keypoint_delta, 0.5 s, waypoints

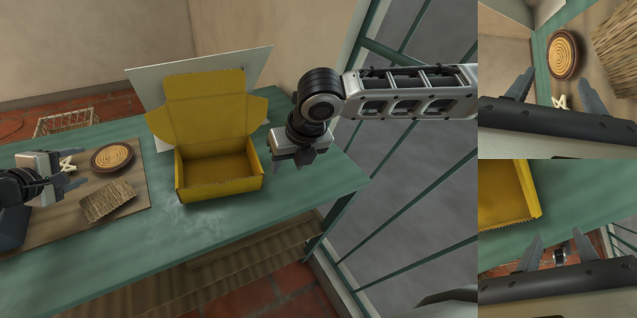R 112 376 309, -3 99 17, 98 0 20, 50. L -406 412 340, 10 57 82, -8 82 -56, 70. Base. Head -12 49. Camera 1330, 0 75 66, 100 0 0

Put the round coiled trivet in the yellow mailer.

L507544533503494509501489503 B500500500
